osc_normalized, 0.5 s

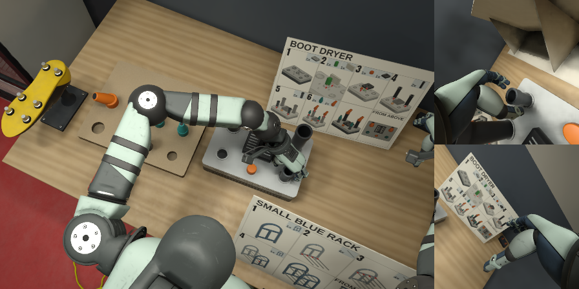R 563 -319 374, 0 0 -100, 98 22 0, 81, tips 13 -10 103, 18 89 104, 3 90 105, -11 90 102. L 455 -94 148, 3 -2 -100, 12 99 -1, 54, tips 13 -7 104, 20 -73 105, 5 -74 105, -8 -34 52. Base. Camera 106 -39 1124, 32 15 -94, 44 -90 1

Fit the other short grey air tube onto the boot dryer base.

[0.000, 0.003, 0.001, 0.000, 0.000, 0.000, -1.00, 0.000, 0.000, 0.000, 0.000, 0.000, 0.000, 0.000, 0.000, 0.000, 0.000, 0.000, 0.000, -0.108, 0.541, 0.217, 0.000, 0.003, 0.249, -0.89, 0.000, 0.037, 0.001, 0.001, -0.043, 0.004, 0.000, -0.038, 0.004, -0.001, 0.002, 0.008, 0.000, 0.000, 0.000]
